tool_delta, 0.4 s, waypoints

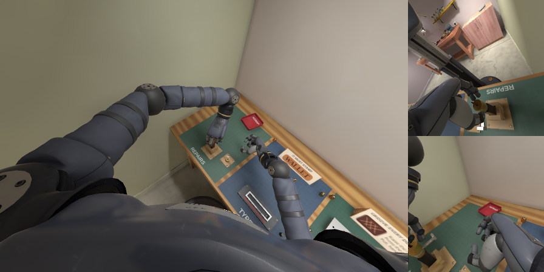R 195 615 311, -63 68 37, 50 0 86, 11, tips 17 28 107, 18 66 108, 6 43 74, -10 40 66, -22 39 60. L 44 593 332, 0 100 0, 49 0 87, 32, tips 15 -23 124, 24 -71 126, 6 -71 126, -10 -41 65, -22 -39 60. Base. Head 12 60. Camera 734, 0 86 50, 100 0 0

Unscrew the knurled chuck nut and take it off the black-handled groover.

R500500500500500500499t500500500i500499500m500500500r500500499l500500500 L501500500500500524501t500501500i500500500m500500500r500500500l500500499 B500500500
